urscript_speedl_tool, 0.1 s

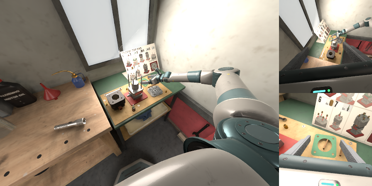R 58 593 734, -64 54 54, 64 -1 77, 111. L -363 -7 230, 45 53 72, 85 1 -53, 128. Base. Head -24 47. Camera 644, 0 73 68, 100 0 0

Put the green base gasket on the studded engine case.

speedl(in_tool([-0.006, 0.000, 0.024, 0.00, 0.00, 0.00]), a=5) # right
rq_move(34) # right
speedl(in_tool([0.000, 0.000, 0.000, 0.00, 0.00, 0.00]), a=5) # left
rq_move(0) # left
set_base([0.000, 0.000, 0.00])
set_head([0.00, 0.00])
